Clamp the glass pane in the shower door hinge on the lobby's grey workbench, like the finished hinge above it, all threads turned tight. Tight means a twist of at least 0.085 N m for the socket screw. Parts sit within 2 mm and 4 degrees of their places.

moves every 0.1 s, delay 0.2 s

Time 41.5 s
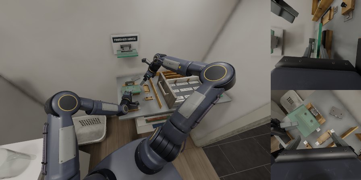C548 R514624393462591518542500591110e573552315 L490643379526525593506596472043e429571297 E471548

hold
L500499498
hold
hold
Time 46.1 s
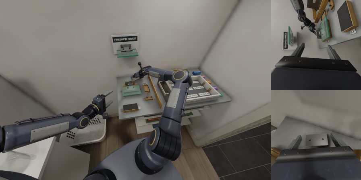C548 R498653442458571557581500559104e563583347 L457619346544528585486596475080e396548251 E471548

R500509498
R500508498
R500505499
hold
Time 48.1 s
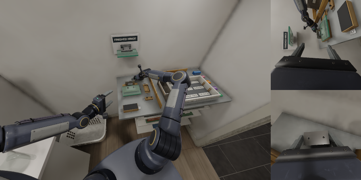C548 R498658441458571557581500559090e563585348 L457619346544528585486596475080e396548251 E471548

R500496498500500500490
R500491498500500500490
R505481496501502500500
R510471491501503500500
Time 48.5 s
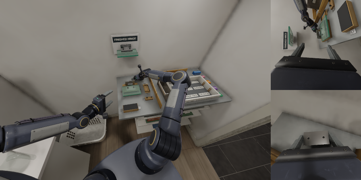C548 R498657441458571557581500559090e563585348 L457619346544528585486596475080e396548251 E471548

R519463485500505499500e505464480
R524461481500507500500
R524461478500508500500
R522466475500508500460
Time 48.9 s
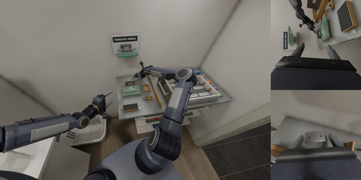C548 R505644436463570560585500553086e565571340 L457619346544528585486596475080e396548252 E471548

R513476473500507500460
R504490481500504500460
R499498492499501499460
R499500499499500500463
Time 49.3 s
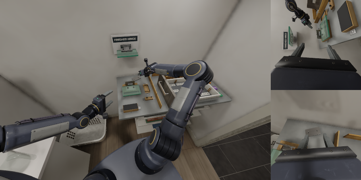C548 R511634427468570564589500545037e565557329 L457619346544528585486596475080e396548252 E471548

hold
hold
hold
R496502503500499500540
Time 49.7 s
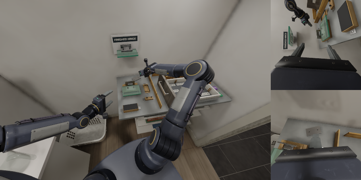C548 R511634427468571563590500545000e565558329 L457619346544528585486596475080e396548252 E471548

R492507508500497500540
R486514514500495500540
R482518520501494500540
R479520523501493500540
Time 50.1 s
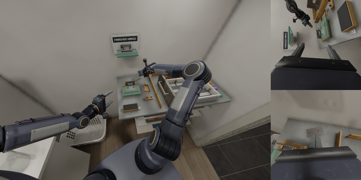C548 R508637430466571562588500548015e565562334 L457619346544528585486596475080e396548252 E471548

R480519521500493500540
R485514516500494500540
R490509510501496500540
R495504505501498500532
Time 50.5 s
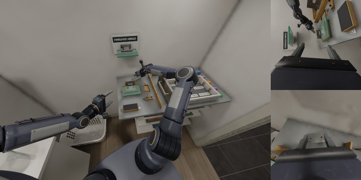C548 R500645439460571558583500556072e564576344 L457619346544529585486596475080e396548251 E471548

hold
hold
hold
R500502498
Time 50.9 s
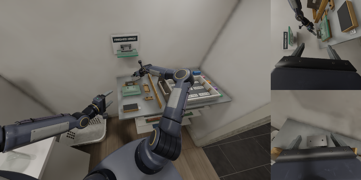C548 R499647441459571558582500558104e563579345 L457619346544528585486596475080e396548251 E471548

R500506498
R499512499
R499516499
R499516499
R500513498
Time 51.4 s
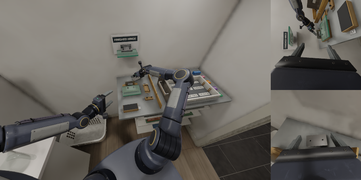C548 R498652441459571558582500558104e563581346 L457619346544528585486596475080e396548252 E471548

R500512498
R500510498
R500507499
R500504499
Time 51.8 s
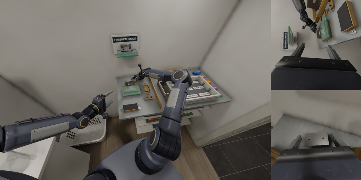C548 R498657441459571558582500558104e563583348 L457619346544528585486596475080e396548252 E471548

R500502499
hold
hold
hold
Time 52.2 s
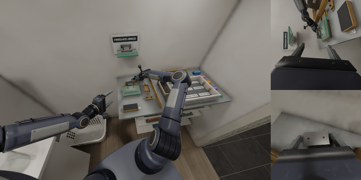C548 R499659441459571558582500558104e563584348 L457619346544528585486596475080e396548251 E471548

R500498499500500500460
R500498499500500500460
R500499499500500500460
hold
hold
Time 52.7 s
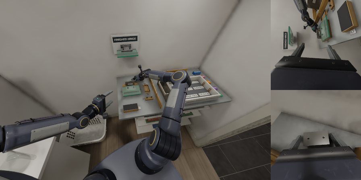C548 R499659441459571558582500558104e563584348 L457619346544528585486596475080e396548252 E471548

R500498498500500500460
R500498499500500500490
R500498499500500500490
R500497499500500500490
R500493498
R502485496501501500500
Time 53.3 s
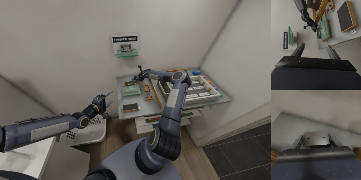C548 R499659441459571557582500558090e563584348 L457619346544528585486596475080e396548251 E471548

R506476492501502500500
R513467486500504500500
R520461479500506500500
R523459475500507500500
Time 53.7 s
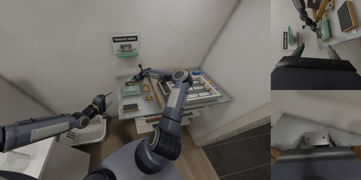C548 R500653439460571559583500556090e564577344 L457619346544528585486596475080e396548251 E471548

R522460472500508500500
R512467469500508500500
R499478465500507500500e479458471
R487489463500507500500e468461475
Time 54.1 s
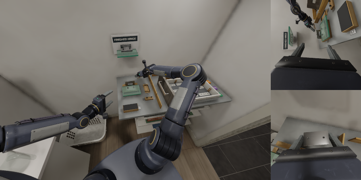C548 R510635427468571563589500546090e565559330 L457619346544528585486596475080e395548252 E471548

R481494462500507500500
R478497462500506500500
R477498460500506500500
R477498460500507500500
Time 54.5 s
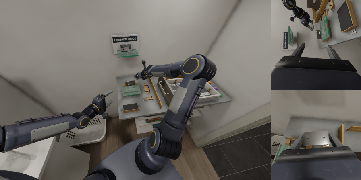C548 R505633414473571565593500538090e551544320 L457619346544528585487596475080e396548252 E471548

R476499459500508500500
R474499457500508500500
R477504461500508501500
R482512469500507501500
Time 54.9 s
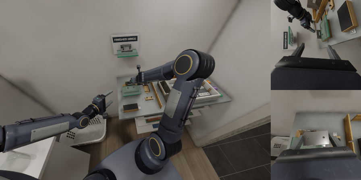C548 R495633397480571567596499528090e543538313 L457619346544528585487596475080e396548252 E471548

R488517480500506500500
R495517491500504500500
R499512496
R501505498
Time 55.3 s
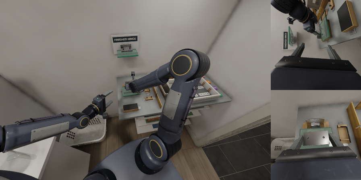C548 R488639386487571569598500519090e539539316 L457619346544528585487596475080e396548252 E471548

hold
R500498499501501500500
hold
hold
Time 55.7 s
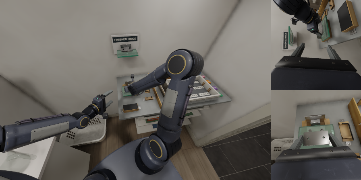C548 R488641386487571569598500518090e538540317 L457619346544528585487596475080e396548252 E471548

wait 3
R501499499
hold
R501499499
hold
hold
R500499502
R499500507500500500500
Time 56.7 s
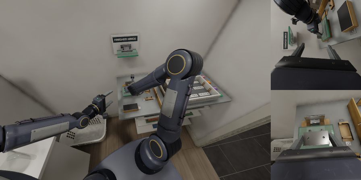C548 R488641386488571570598500518090e538540317 L457619346544528585487596475080e396548252 E471548

R498501513499500500500
R497502518499499500500
R497503518499499500500
R497503515
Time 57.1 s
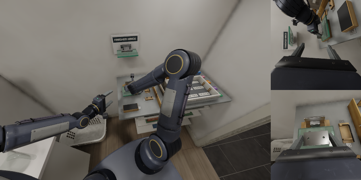C548 R488642391488572569598500518090e537541320 L457619346544528585487596475080e396548252 E471548

R498504510
R499504505500500500500
R500503501
R500501499
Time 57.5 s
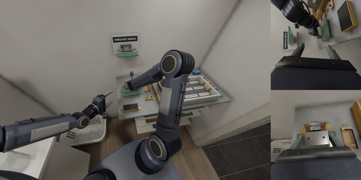C548 R487644397487572568598500519090e535544324 L457619346544528585487596475080e396548252 E471548

hold
hold
R500498499
hold
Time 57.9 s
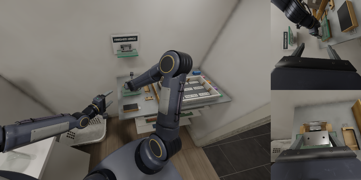C548 R486645397487572568598500519090e534544324 L457619346544528585487596475080e396548252 E471548

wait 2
R500499499
R500500499
R500501499
R500501498
R500501498500500500512
hold
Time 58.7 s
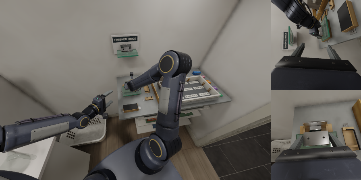C548 R486646397487572568598500519090e534544325 L457619346544528585487596475080e396548252 E471548

hold
hold
hold
hold
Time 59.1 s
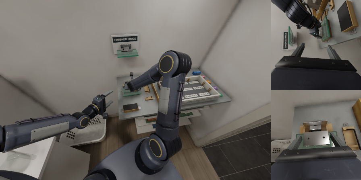C548 R486646397487572568598500519102e534544325 L457619346544528585487596475080e396548252 E471548

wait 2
R501495499
R501491499
R503487496496495498500
R506485493493490496500
R507487492491486496500e522496490
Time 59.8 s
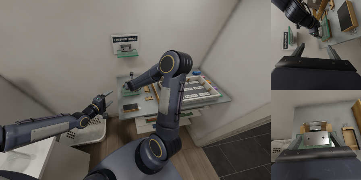C548 R487644397487573567598500519102e535543322 L457619346544528585487596475080e396548252 E471548

R508493491490485495500e530503498
R509496491489484495500e533508503
R509497490489483495500e532511505
R511497488487479493500e535516509
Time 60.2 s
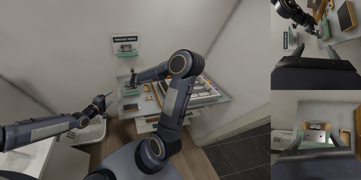C548 R490640393480583552591497540102e546543320 L457619346544528585487596475080e396548252 E471548

R515497484484474490500e534520512
R519497482483471486460e524518512
R522499480483468483460
R524500480485466482460
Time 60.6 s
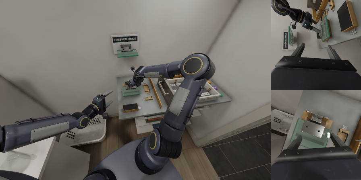C548 R495639389478593529576497565102e559549324 L457619346544528585486596475080e396548252 E471548

R526500481488464482500
R526500482492463486500
R527500482496460491460
R526504483499459496460
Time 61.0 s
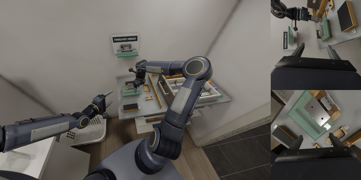C548 R505639381495600503535499594079e561553327 L457619346544528585487596475080e396548252 E471548

R525508484500458498460
R522513485500458499500
R520516487500460500500
R517515489500466500500
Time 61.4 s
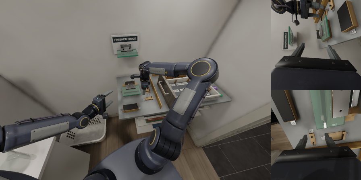C548 R517642374500600500470500595048e567552322 L457619346544528585486596475080e396548252 E471548

R512510492500476500500
R506506495500485500500
R502502497
hold
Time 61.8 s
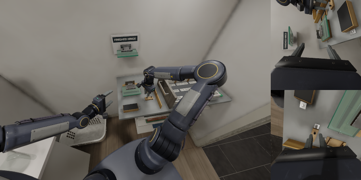C548 R522647371500600500438500578022e571553320 L457619346544528585486596475080e395548252 E471548

hold
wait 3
R499499499
hold
hold
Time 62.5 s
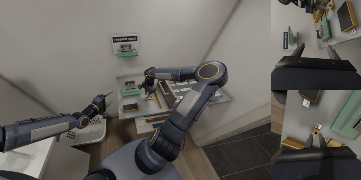C548 R523647371500600500436500577022e571553320 L457619346544528585487596475080e396548252 E471548

hold
R500502499
R500505499
R501510499500499499500
R501513499
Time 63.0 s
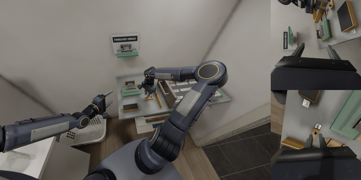C548 R522648371500600500436500577022e571554321 L457619346544528585486596475080e396548252 E471548

R501513499
R501510499
R500506498
R500504498
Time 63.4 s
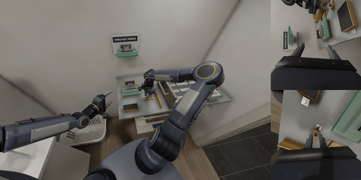C548 R523653371501600500435500576022e571556324 L457619346544528585486596475080e396548252 E471548

hold
hold
hold
R500499499500500500478
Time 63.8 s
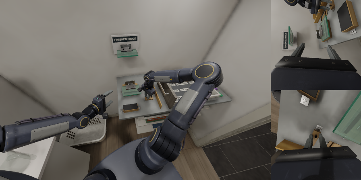C548 R523655371501600500435500576022e571557324 L457619346544528585486596475080e396548252 E471548

hold
hold
hold
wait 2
R500497499
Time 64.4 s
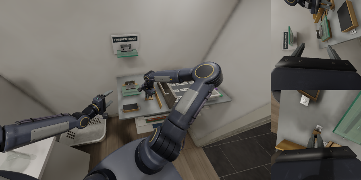C548 R523655371501600500435501576008e571557324 L457619346544528585486596475080e396548252 E471548

R500495499
R499490499
R499484499500499500500
R495478501500495501500
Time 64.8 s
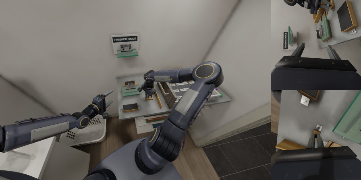C548 R523653371501600500435500576008e571556323 L457619346544528585486596475080e396548252 E471548

R487473506500488501500
R478471511500480500500
R469471516500472500500
R462475520500466500500
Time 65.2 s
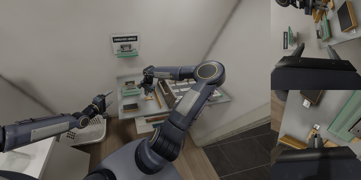C548 R518643374500600500424500565008e570555323 L457619346544528585486596475080e395548252 E471548

R459483521500465500500
R456491522500464500500
R455496523500465500500
R455499523501466501500
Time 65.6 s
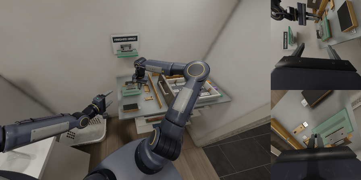C548 R501636383500600499402500520008e562563336 L457619346544528585487596475080e396548252 E471548

R456500523501467501500
R464502519501472500500
R474505513501480500500
R486506506501489500500
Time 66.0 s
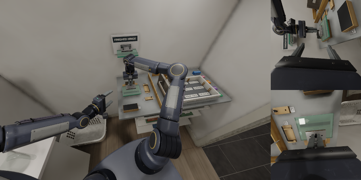C548 R484636392500600499403500474008e548573348 L457619346544528585487596475080e396548251 E471548

R495505502
R500503500
hold
R500500498
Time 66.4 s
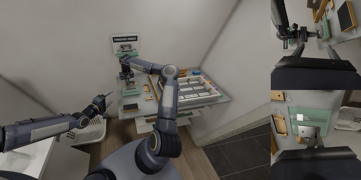C548 R480638394500600500406500465008e545576350 L458619346544528585486596475080e396548251 E471548

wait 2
R500500499
R500502499
R501504499
R501505499
